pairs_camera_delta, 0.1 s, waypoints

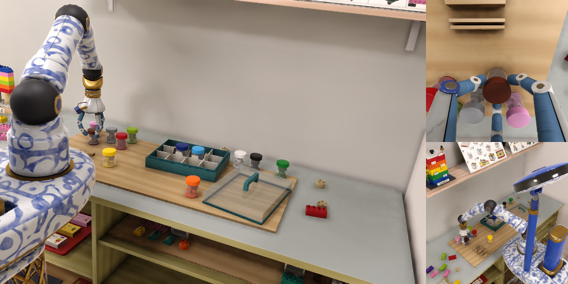R -475 -38 1544, -10 93 36, -62 -34 70, 42, tips 0 -29 146, 25 15 146, -24 14 146. Base. Camera 625, 10 -93 -36

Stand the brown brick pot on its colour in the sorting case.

position x=+0 y=+0 z=+0 grip=-19 thumb thumb_x=+0 thumb_y=+19 thumb_z=-8 index index_x=-25 index_y=-14 index_z=-13 middle middle_x=+24 middle_y=-14 middle_z=-13 | base forward=+1 left=+0 turn_left=+0.0
